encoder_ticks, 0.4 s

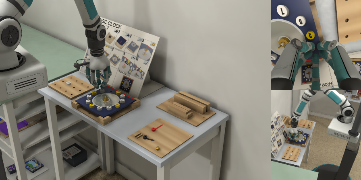R joints -20 48 111 0 21 -9, 506 165 68, 0 0 -100, 87 49 0, 19, tips 0 -19 145, 17 -5 146, 10 14 146, -11 14 145, -17 -6 146. Torso joints 787. Base. Camera -260 -1207 923, 50 71 -49, 81 -58 -1
1817,2593,3305,2046,2291,1945,19,0,-19,145,17,-5,146,10,14,146,-11,14,145,-17,-6,146,787,0,0,2048

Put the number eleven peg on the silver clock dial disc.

1662,2607,3278,2054,2304,2304,26,0,-21,146,20,-6,147,12,17,146,-12,17,146,-20,-7,147,787,0,0,2048
